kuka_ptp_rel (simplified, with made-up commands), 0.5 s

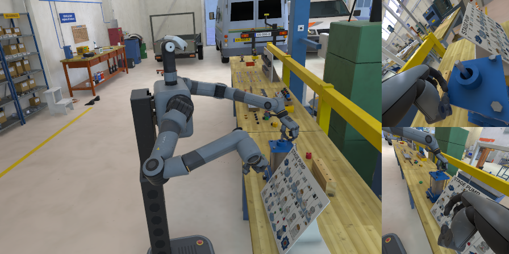R joints -36 48 41 131 100 -81 -12, 329 -382 283, -17 38 -91, 91 42 1, 11, tips 17 28 107, 26 65 108, 6 44 75, -13 40 67. L joints 69 30 -69 71 85 -45 -15, 676 -40 225, 3 -5 -100, -45 89 -6, 2, tips 18 -32 107, 25 -57 109, 6 -44 72, -13 -40 64. Torso joints 802. Base. Camera -32 -1383 933, 11 92 -38, 99 -15 -7

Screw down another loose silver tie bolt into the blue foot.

R: PTP_REL {A1 -0.40, A2 -0.31, A3 0.38, A4 0.56, A5 0.04, A6 -0.04, A7 0.03}
R: GRIP(11.0)
L: PTP_REL {A1 0.36, A2 -1.22, A3 2.43, A4 -3.45, A5 5.35, A6 -3.95, A7 -10.80}
L: GRIP(9.4)
L: SET_thumb({thumb_x 0.1, thumb_y 8.2, thumb_z 0.9})
L: SET_index({index_x 1.1, index_y -9.0, index_z 1.0})
